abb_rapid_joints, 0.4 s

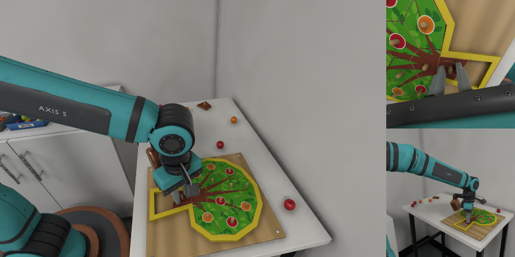R joints 35 -9 123 0 66 -124, 448 -272 32, 0 0 -100, -100 2 0, 22. Base. Camera 299 -536 483, 48 64 -60, 78 -62 -4
MoveAbsJ [35.1,-9.2,122.8,0.0,66.2,-124.0], vmax, fine, tool0;
g_MoveTo 21.7;
Set_base [0.0,0.0,0.0];

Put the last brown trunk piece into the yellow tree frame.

MoveAbsJ [30.3,-8.8,120.0,0.0,68.5,-119.2], vmax, fine, tool0;
Set_base [0.1,0.1,0.0];
